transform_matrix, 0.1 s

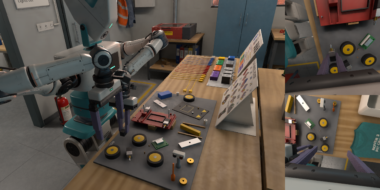R 339 -295 222, 0 0 -100, 0 -100 0, 128. L 279 -125 67, 3 -17 -98, 100 3 2, 24. Base. Camera 732 -789 658, -41 79 -46, 90 43 -5
right matrix: 1.000 0.000 0.000 0.339 0.000 -1.000 0.001 -0.295 0.000 -0.001 -1.000 0.222; gripper: 0.128
left matrix: -0.021 0.999 0.027 0.279 0.985 0.025 -0.173 -0.125 -0.174 0.023 -0.985 0.067; gripper: 0.024
base: 0.000 0.000 0.000

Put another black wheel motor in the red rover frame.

right matrix: 1.000 0.000 0.000 0.339 0.000 -1.000 0.000 -0.294 0.000 0.000 -1.000 0.222
left matrix: -0.008 0.999 0.051 0.313 0.985 0.017 -0.173 -0.080 -0.174 0.049 -0.984 0.089; gripper: 0.000
